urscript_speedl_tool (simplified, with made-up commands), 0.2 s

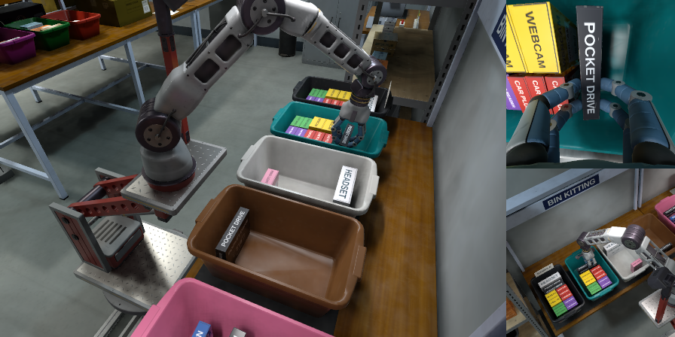R 318 617 902, -9 99 5, 91 11 -41, 23, tips 18 -19 146, 18 20 146, -18 19 146, -18 -20 146. Base. Camera 731, 0 64 77, 100 0 0

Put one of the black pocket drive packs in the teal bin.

speedl(in_tool([0.001, -0.005, 0.047, 0.00, 0.00, 0.00]), a=5)
rq_move(238)
set_thumb([0.000, 0.000, 0.000])
set_index([0.000, 0.000, 0.000])
set_middle([0.000, 0.000, 0.000])
set_ring([0.000, 0.000, 0.000])
set_base([0.000, 0.000, 0.00])
